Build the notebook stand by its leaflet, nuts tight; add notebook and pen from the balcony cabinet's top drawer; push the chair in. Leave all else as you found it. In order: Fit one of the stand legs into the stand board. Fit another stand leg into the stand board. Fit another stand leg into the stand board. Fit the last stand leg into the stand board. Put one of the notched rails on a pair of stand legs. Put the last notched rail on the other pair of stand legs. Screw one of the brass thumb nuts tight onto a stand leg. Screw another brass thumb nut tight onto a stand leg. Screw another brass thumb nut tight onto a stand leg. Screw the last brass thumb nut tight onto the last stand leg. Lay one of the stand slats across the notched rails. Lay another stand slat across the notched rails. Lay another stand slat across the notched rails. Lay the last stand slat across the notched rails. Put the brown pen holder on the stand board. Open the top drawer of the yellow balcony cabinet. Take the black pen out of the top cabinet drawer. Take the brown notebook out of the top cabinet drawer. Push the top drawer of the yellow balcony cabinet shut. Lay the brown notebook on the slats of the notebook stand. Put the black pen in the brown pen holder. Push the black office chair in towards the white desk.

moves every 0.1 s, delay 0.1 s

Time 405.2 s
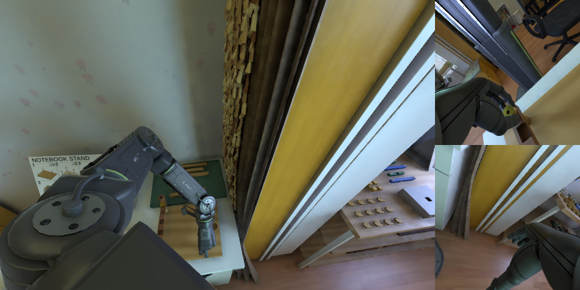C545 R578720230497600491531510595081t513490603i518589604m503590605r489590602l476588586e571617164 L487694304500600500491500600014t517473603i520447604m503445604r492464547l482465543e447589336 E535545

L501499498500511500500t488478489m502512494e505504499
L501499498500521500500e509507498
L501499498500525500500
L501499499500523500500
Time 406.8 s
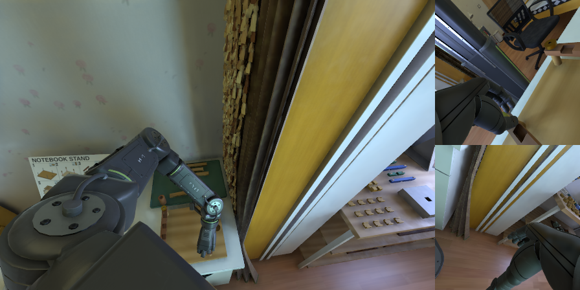C545 R578720230497600491531510595081t513490603i518589604m503590605r489590602l476588586e570617164 L487692304500600500520500598013t512473604i520448605m505447606r492466555l482467550e451591336 E535545

L500494499
L500489499m500501499
L499484499
L499483499m500501499
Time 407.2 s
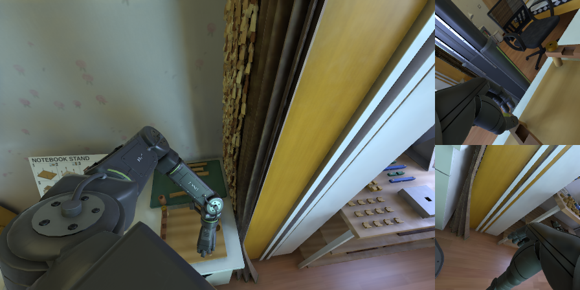C545 R578720230497600491531510595081t513490603i518589604m503590605r489590602l476588586e570617164 L487691304500600500520500598013t512473604i520448605m505447606r492466555l482467550e451590337 E535545

L499487500
hold
hold
hold
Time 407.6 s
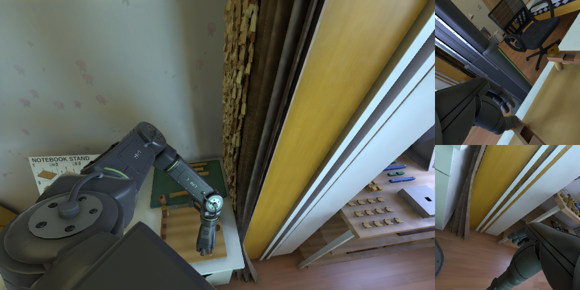C545 R578720230497600491531510595081t513490603i518589604m503590605r489590602l476588586e570617164 L487687304500600500520500598012t512473604i520448605m505448605r492466555l482467550e449587338 E535545

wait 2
L496499508500487500500t500506500i500494500m500494500
L492499517500473500500t500509500i500491500m500491500
L489500525500461500500
L487500529500457500500
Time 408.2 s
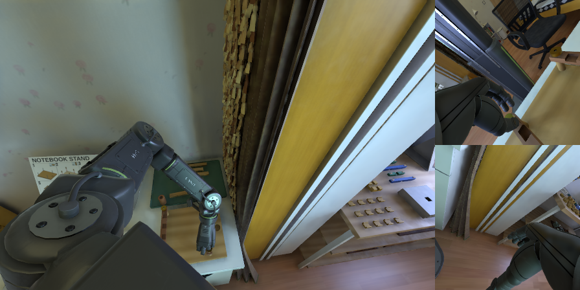C545 R578720231497600491531510595081t513490603i518589604m503590605r489590602l476588586e570617164 L486687306500600500510500599021t512477604i520444605m505444605r492466555l482467550e445586337 E535545

L486500530500455500500
L487500531501455500500
L487500530501455500500
L487500531501455499500
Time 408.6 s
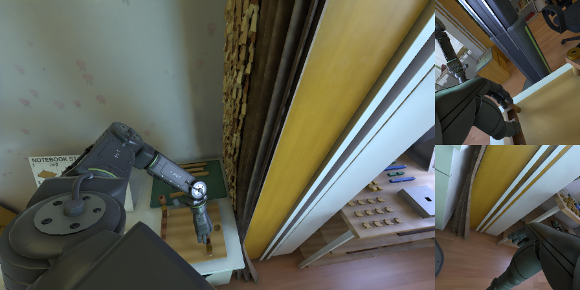C545 R578720230497600491531510595081t513490603i518589604m503590605r489590602l476588586e571617164 L483687314499600499464500593030t512482604i520439605m505439605r492466555l482467550e433584334 E535545

L487499530501455499500
L487499530501455499500
L487499530501455500500
L487500530500455500500
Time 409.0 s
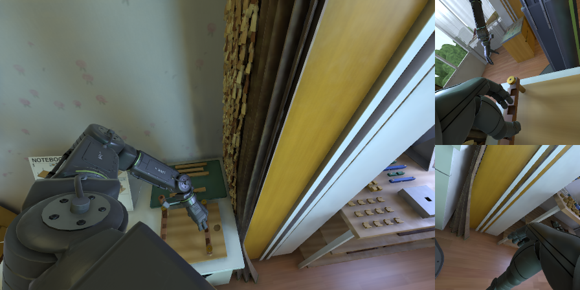C545 R578720230497600491531510595081t513490603i518589604m503590605r489590602l476588586e571617164 L479687324500600500424500565030t512482604i520439605m505439605r492466555l482467550e423583330 E535545

L487500530500455500500
L487500530501455500500
L487499529501454499500
L487499529501454499500
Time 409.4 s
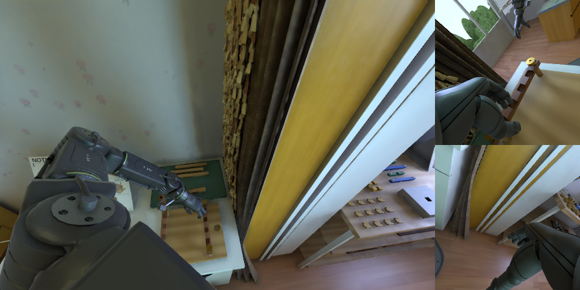C545 R578720230497600491531510595081t513490603i518589604m503590605r489590602l476588586e571617164 L475687334500600499402500522030t512482604i520439605m505439605r492466555l482467550e416582325 E535545

L487499529501455499500
L488499529502455499500
L488499529502455500500
L488500529502455500500
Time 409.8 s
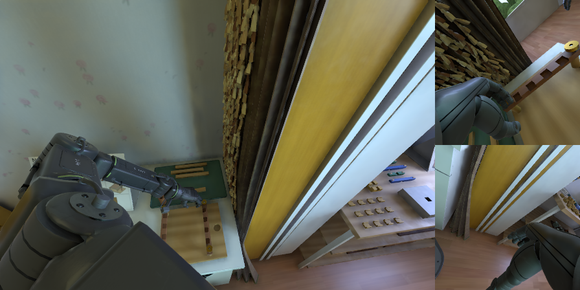C545 R578720231497600491531510595081t513490603i518589604m503590605r489590602l476588586e571617164 L471687344501600500404501473030t512482604i520439605m505439605r492466555l482467550e410582320 E535545

L488499529502455499500
L488500529502455499500
L488499529502454499500
L489500529502454499500
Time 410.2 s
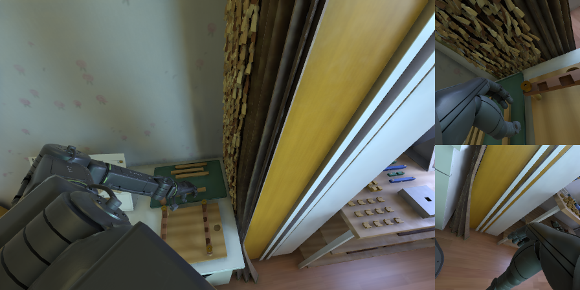C545 R578720231497600491531510595081t513490603i518589604m503590605r489590602l476588586e571617164 L467687353501600502427502431030t512482604i520439605m505439605r492466555l482467550e407586315 E535545

L490500529502454499500e508514499
L490500528502455499500
L490499528502456499500
L490501526502458499500
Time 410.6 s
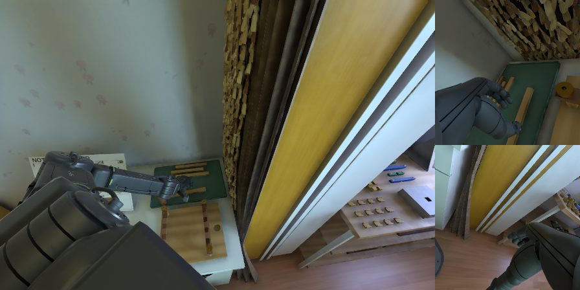C545 R578720231497600491531510595081t513490603i518589604m503590605r489590602l476588586e571617164 L463687363500600503469503405030t512482604i520439605m505439605r492466555l482467550e409590315 E535545

L492505523501463500500
L493512519501469500500
L496521512501479500500
L499527506501488500500
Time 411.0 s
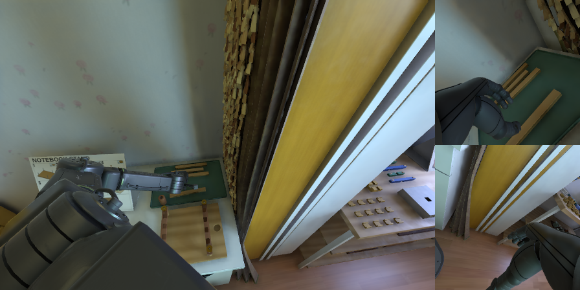C545 R578720231497600491531510595081t513490603i518589604m503590605r489590602l476588586e571618164 L460688371500600504510504401030t512482604i520439605m505439605r492466555l482467550e413596315 E535545

L501523502
hold
hold
hold
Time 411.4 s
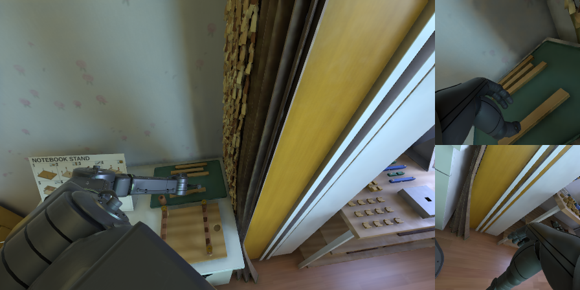C545 R578720230497600491531510595081t513490603i518589604m503590605r489590602l476588586e570618164 L459695373499600505520505402030t512482604i520439605m505439605r492466555l482467550e418603313 E535545

L500500499
hold
L500502499
L500512501500499500500
L501524503500498500500
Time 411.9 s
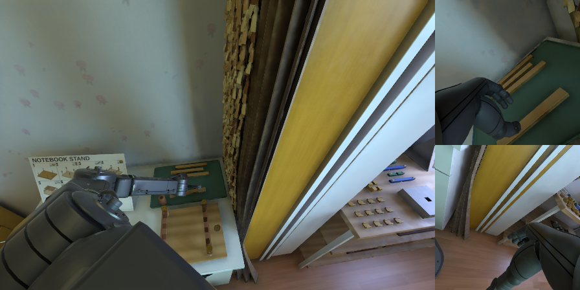C545 R578720231497600491531510595081t513490603i518589604m503590605r489590602l476588586e570618164 L459696373499600505520505402030t512482604i520439605m505439605r492466555l482467550e419603313 E535545

L501535503e525523498
L501539502
L500535500500499500500
L500527500
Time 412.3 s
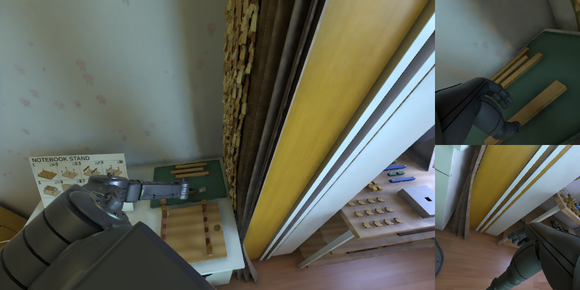C545 R578720231497600491531510595081t513490603i518589604m503590605r489590602l476588586e571617164 L460706374499600505522505403030t512482604i520439605m505439605r492466555l482467550e425609313 E535545

L500516499
L500508499
hold
hold
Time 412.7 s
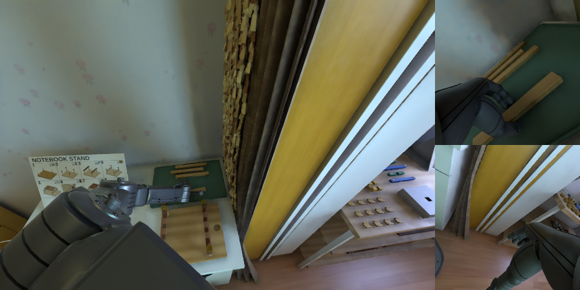C545 R578720231497600491531510595081t513490603i518589604m503590605r489590602l476588586e571617164 L459712374499600505523505403030t512482604i520439605m505439605r492466555l482467550e430613312 E535545

hold
Lt500498500i500501500m500502500
Lt500496500i500504500m500504500
Lm500504500
Lt501496500m500504500
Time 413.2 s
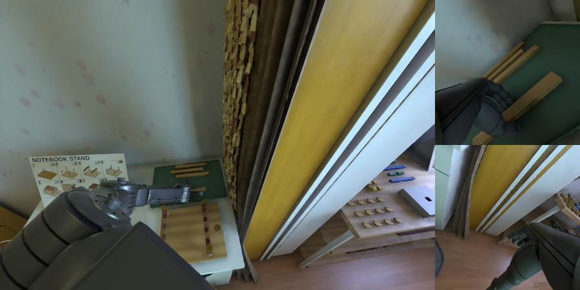C545 R578720231497600491531510595081t513490603i518589604m503590605r489590602l476588586e571617164 L459712374499600505523505403027t512481604i520441605m505442605r492466555l482467550e431614312 E535545

Lt501495500i500503500m500504500
Li500503500m500504500
Lt501494500i500503500m500505500
Li500503500m500505500
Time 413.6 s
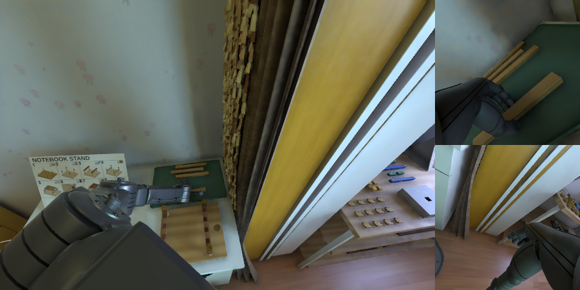C545 R578720231497600491531510595081t513490603i518589604m503590605r489590602l476588586e570617164 L459712374499600504523505403022t512480605i520445605m505446605r492466555l482467550e430613312 E535545

Lt500493499i500503500m500505500
Lt500492499i500503500m500501500
Lt500496499i500504500
Lm500499499
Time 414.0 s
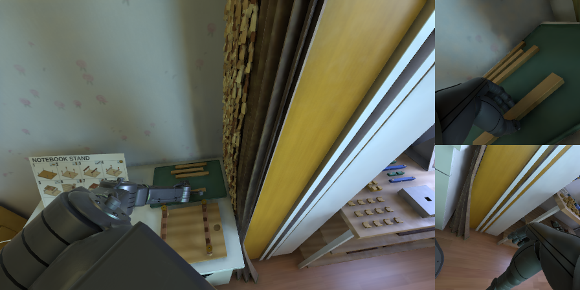C545 R578720231497600491531510595081t513490603i518589604m503590605r489590602l476588586e570617165 L459712374499600504523505403018t512480605i520449605m505449606r492466555l482467550e430613312 E535545

Lt501495499i500499500m500501499
Lt501488497i499501499m500504498l500500499
Lt502482496i499504499m500507498r500500497l500500498
Lt502479494i499507498m499508497
Lm499508497l501500498
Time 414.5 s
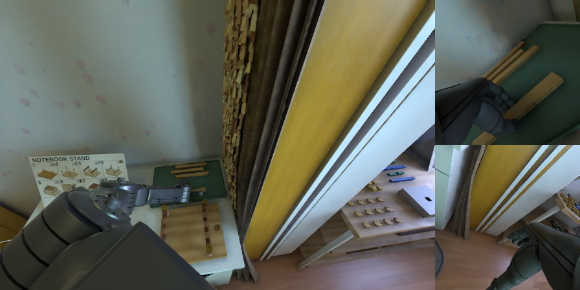C545 R578720231497600491531510595081t513490603i518589604m503590605r489590602l476588586e570617164 L459712374499600504523505403016t512478605i520449605m506449605r492466554l482467549e430614312 E535545

Li499507497m499509496r500500498l501499498
Lr500500498
Lr500500498l500500498
Lr500500498l500500498
hold
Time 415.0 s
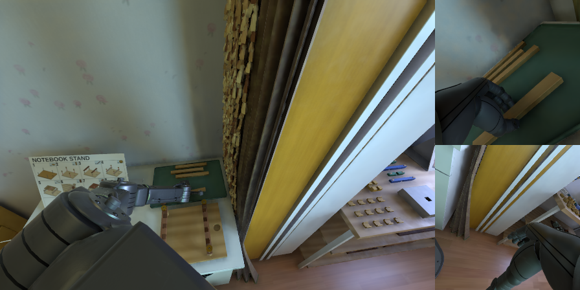C545 R578720231497600491531510595081t513490603i518589604m503590605r489590602l476588586e571617164 L459712374499600505523505403015t512477605i520450605m505450605r492466550l482467546e431614312 E535545

Lr500500498l500500498
L500499500
L500488500
L500476500r500499499l500499499
L500463500
L499456499
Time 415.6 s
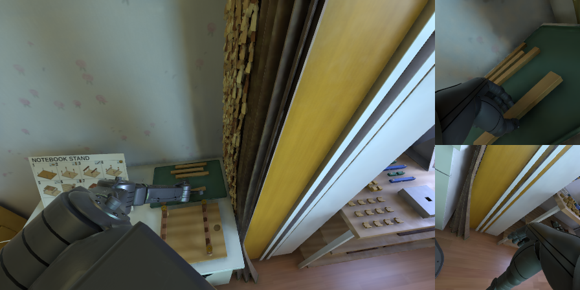C545 R578720230497600491531510595081t513490603i518589604m503590605r489590602l476588586e571617164 L460709374499600505523505403015t512477605i520449605m505450605r492466548l482467544e428612312 E535545

L499453498
L500452496t501482495r499499499l500499499
L501456485500501500500e473468506
L502461469500502500500
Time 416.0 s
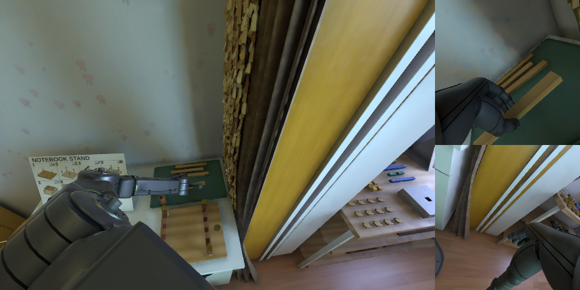C545 R578720231497600491531510595081t513490603i518589604m503590605r489590602l476588586e571617164 L460695374499600505523505403015t512477605i520449605m505450605r492465548l482466543e419604314 E535545

L504473448499503500500
L504485432499503500500
L505494424499504500500
L505499425
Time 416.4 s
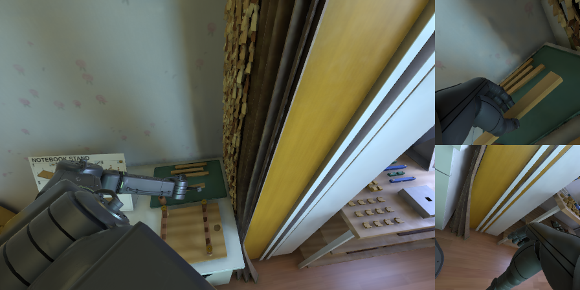C545 R578720230497600491531510595081t513490603i518589604m503590605r489590602l476588586e571617164 L461686361499600505521505402015t512477605i520449605m505450605r491464547l482465542e411596313 E535545

L504507441500503500500
L503514459
L502514478
hold
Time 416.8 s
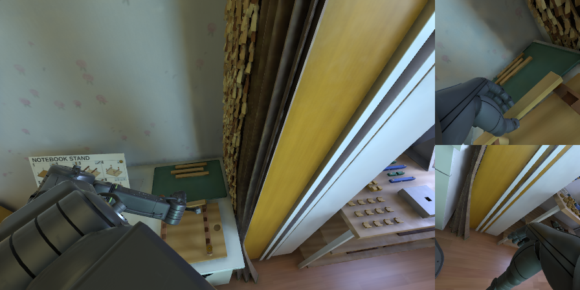C545 R578720231497600491531510595081t513490603i518589604m503590605r489590602l476588586e571617164 L462687342499600505517505402015t512477605i520449605m505450605r491464547l482465542e408597309 E535545

hold
hold
hold
L500501498500501497500
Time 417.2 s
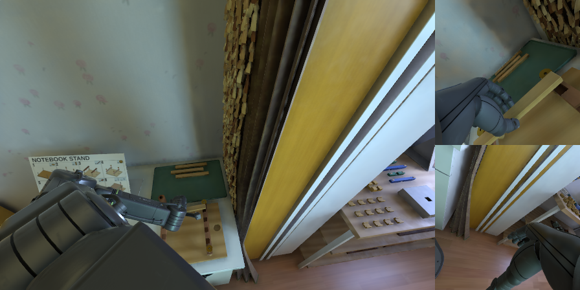C545 R578720231497600491531510595081t513490603i518589604m503590605r489590602l476588586e571617164 L462689339499600505517505402015t512477605i520449605m505450605r491464547l482465542e409599308 E535545

L501503498500502495500
L500504498500503494500
L500506498
L500506499
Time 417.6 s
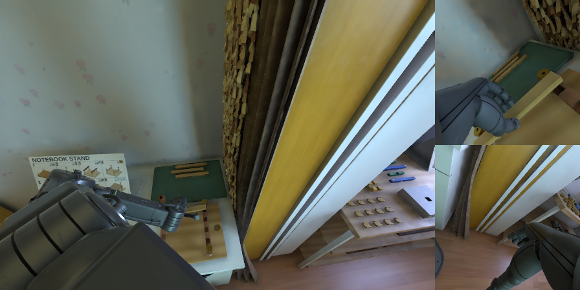C545 R578720231497600491531510595081t513490603i518589604m503590605r489590602l476588586e571617164 L463690339504600505515504401015t512477605i520449605m505450605r491464547l482465542e408598307 E535545

L500507499
L500507499500500499500
L500507499
L498505500
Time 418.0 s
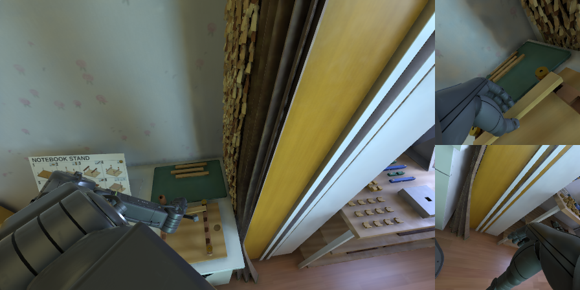C545 R578720231497600491531510595081t513490603i518589604m503590605r489590602l476588586e571617164 L463692339505600505515504401015t512477605i520449605m505450605r491464547l482465542e408599307 E535545

L497504500
L497503499500500501500
L498504499500500503500
L500506499500500505500
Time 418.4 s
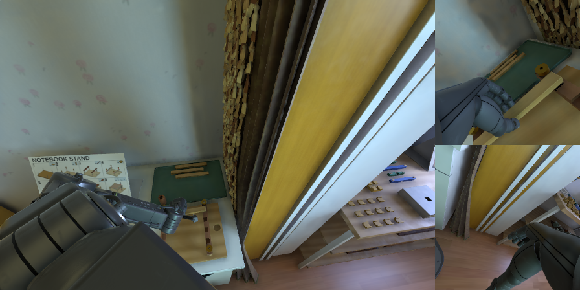C545 R578720231497600491531510595081t513490603i518589604m503590605r489590602l476588586e571617164 L462694339505600505515504401015t512477605i520449605m505450605r491464547l482465542e409600306 E535545

L501507500499500505500
hold
hold
L500501499500500501500
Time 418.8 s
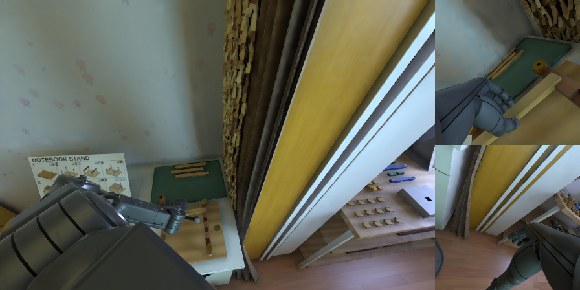C545 R578720231497600491531510595081t513490603i518589604m503590605r489590602l476588586e571617164 L462696339500600504514504401015t512477605i520449605m505450605r491464547l482465542e410602306 E535545

Lt500483495m500510496r500499500
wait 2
Lt500491498i499504499m499505498
Lt500499500i500501500m499500500r500501500
Lt500501500i500499500m499499500
Lt500502500i500498500m500499500
Lt500502500i500498500m500498500
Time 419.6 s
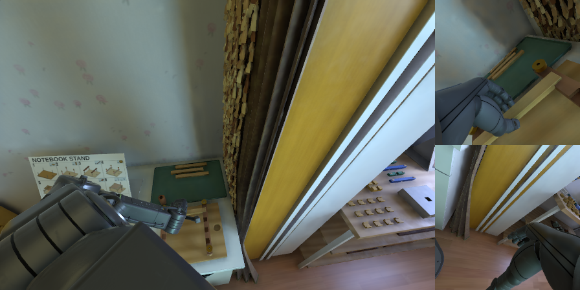C545 R578720231497600491531510595081t513490603i518589604m503590605r489590602l476588586e571617164 L462696339500600504514504401018t512478605i520448605m505448605r491464547l482465542e410602306 E535545

Lt500503500i500497500m500497500
Lt500503500i500495500m500493500r500501503l500502502
Lt500501500l500502504
Lm500496500r500502504l500501503
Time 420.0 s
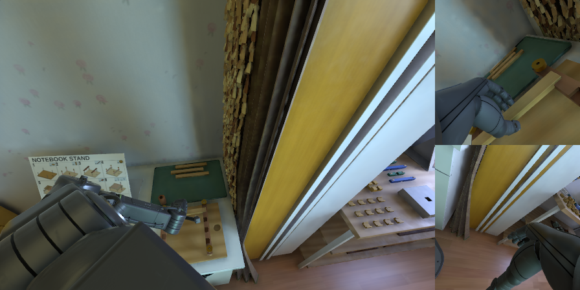C545 R578720231497600491531510595081t513490603i518589604m503590605r489590602l476588586e571617164 L462696339500600504514504401024t512481605i520445605m505445605r491465548l482465543e411602306 E535545

Lr500501505l501501505
hold
Li500499501
Lr500500502
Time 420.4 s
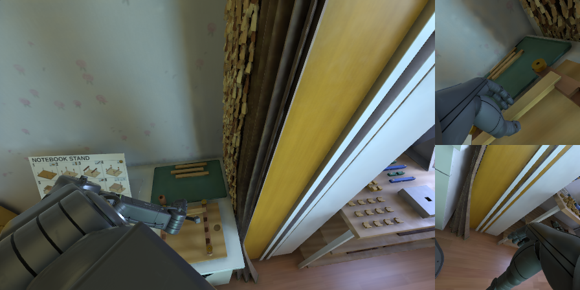C545 R578720231497600491531510595081t513490603i518589604m503590605r489590602l476588586e571617164 L462696339500600504514504401027t512481605i520442605m505441605r491467553l482468548e410602306 E535545

Li500499500l500500501
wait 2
L500488500e497491506
L500477502
L500470516
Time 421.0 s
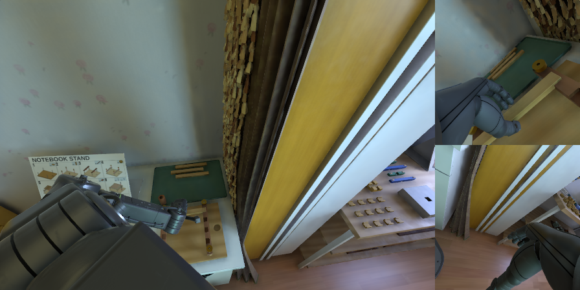C545 R578720231497600491531510595081t513490603i518589604m503590605r489590602l476588586e571617164 L462695339500600504514504401028t512481605i520441605m505441605r492467555l482468550e410602306 E535545

L500471532
L501479551
L502485564
L502491572500501500500
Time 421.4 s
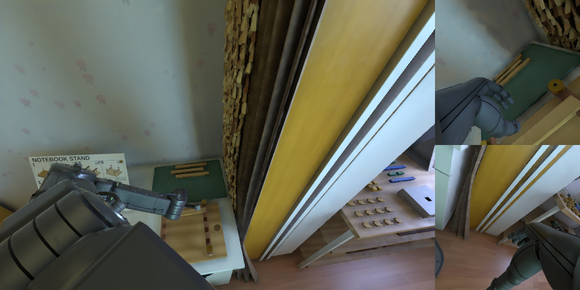C545 R578720231497600491531510595081t513490603i518589604m503590605r489590602l476588586e571617164 L462687349500600504514504401028t512481605i520441605m505441605r492467555l482468550e409596310 E535545

L502492575
L502493576e522503518
L501493576e526505519
L501493572e529506519
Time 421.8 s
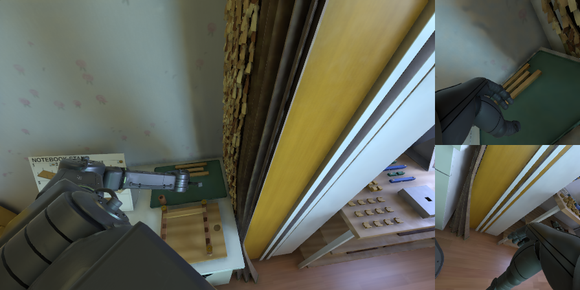C545 R578720230497600491531510595081t513490603i518589604m503590605r489590602l476588586e571617164 L463685372500600503514504401028t512481605i520441605m505441605r492467555l482468550e413596315 E535545

L501493567e531508518
L502494556e529507516
L501495543502501500500
L500497527
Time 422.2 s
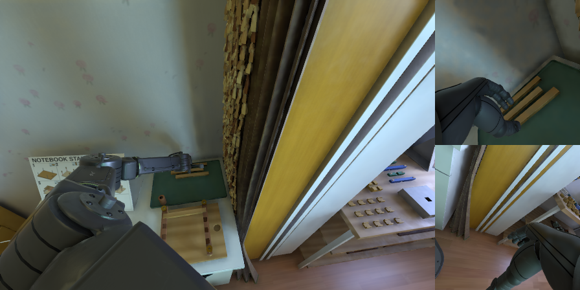C545 R578720230497600491531510595081t513490603i518589604m503590605r489590602l476588586e570617164 L463683393500600503513503401028t512481605i520441605m505441605r492467555l482468550e423598321 E535545

L500498513
hold
hold
hold
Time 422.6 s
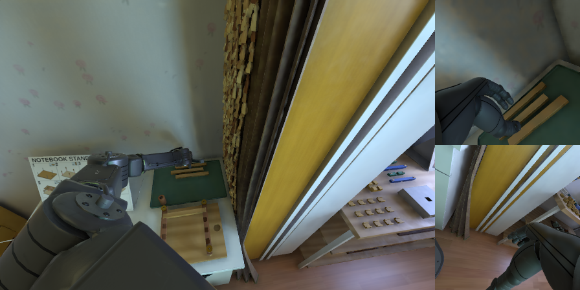C545 R578720230497600491531510595081t513490603i518589604m503590605r489590602l476588586e571617164 L463683398500600505513505401028t512481605i520441605m505441605r492467555l482468550e426599323 E535545

L500500499
R500505499e500505501 L500504499e501505500
R500513499e500513500 L500512499e500513500
R500523499e499523501 L499522499e501522500
R500529500e499529502 L499529499e502528500
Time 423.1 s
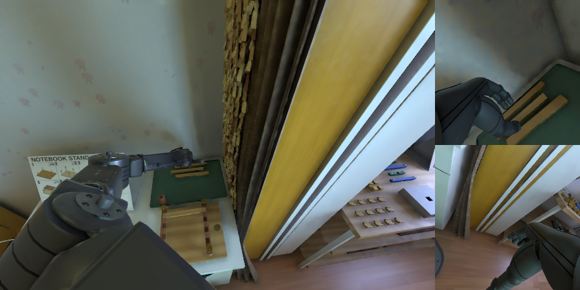C545 R578720230497600491531510595081t513490603i518589604m503590605r489590602l476588586e570617164 L463683398500600505513505401028t512481605i520441605m505441605r492467555l482468550e427598323 E535545

R500531500e499530502 L499531499e502530500
R500528500e500528500 L500527499e500528500
R500519499e501521498 L500518499e498521500
Re501512497
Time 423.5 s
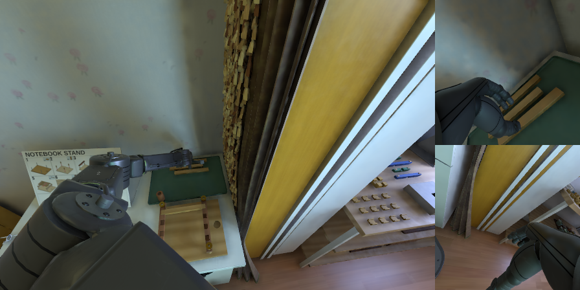C545 R578721230497600491531510595081t513490603i518589604m503590605r489590602l476588586e570617165 L463684398500600505513505401028t512481605i520441605m505441605r492467555l482468550e427598323 E535545

hold
hold
hold
L500499499
L500495501500499500500
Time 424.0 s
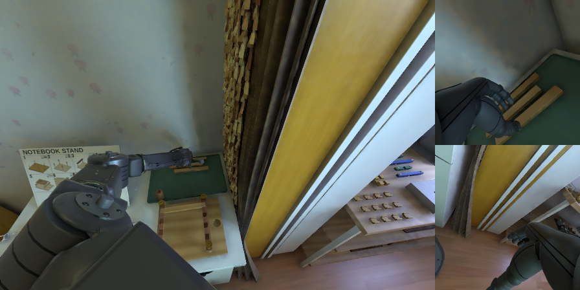C545 R578720230497600491531510595081t513490603i518589604m503590605r489590602l476588586e570617164 L463683398500600505513505401028t512481605i520441605m505441605r492467555l482468550e427599323 E535545

L499490503500498500500
L499490503
hold
hold
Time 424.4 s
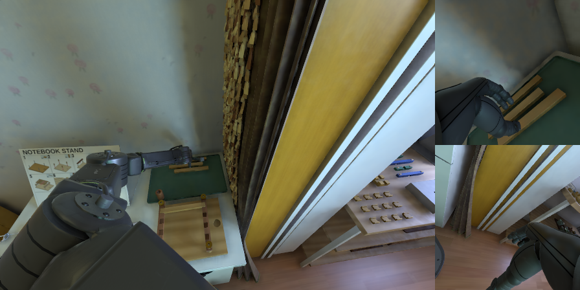C545 R578720230497600491531510595081t513490603i518589604m503590605r489590602l476588586e570617164 L463680399500600505514505401028t512481605i520441605m505441605r492467555l482468550e426598323 E535545

hold
L500499499
hold
R500501499
R500504499e500504500 L500502499e500503501
R499508499e501508500 L500507499e500507501
R499509499e501510500 L500509499e500510501
